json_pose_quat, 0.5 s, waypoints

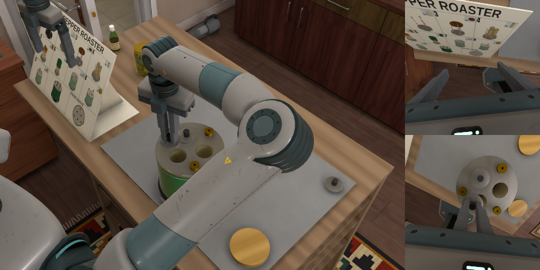R 484 -105 263, 0 0 -100, 10 -99 0, 16. L 542 359 298, 0 0 -100, 0 -100 0, 128. Base. Camera -57 -558 1056, 56 36 -75, 54 -84 -1
{"right": {"position": [0.484, -0.105, 0.263], "rotation": [0.002, -0.999, -0.051, 0.001], "gripper": 0.016}, "left": {"position": [0.542, 0.359, 0.298], "rotation": [0.001, 1.000, 0.000, -0.001], "gripper": 0.128}, "base": [0.000, 0.000, 0.000]}

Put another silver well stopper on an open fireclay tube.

{"right": {"position": [0.482, -0.129, 0.235], "rotation": [-0.001, -0.999, -0.050, 0.003], "gripper": 0.012}, "left": {"position": [0.542, 0.360, 0.298], "rotation": [0.000, 1.000, 0.000, 0.000]}, "base": [0.000, -0.001, 0.000]}
